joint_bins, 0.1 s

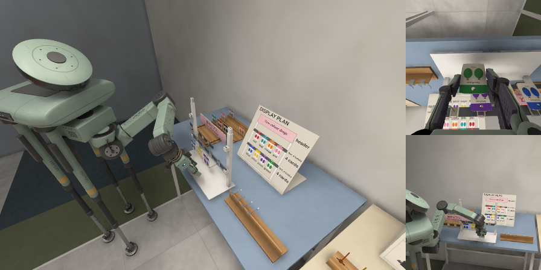R joints -57 114 78 121 91 101 67, 687 34 106, 32 40 -86, -76 65 2, 51. Torso joints 600. Base. Camera 975 -492 747, -32 73 -60, 93 36 -7

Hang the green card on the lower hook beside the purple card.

135 129 132 120 131 127 129 96 128 128 128 128
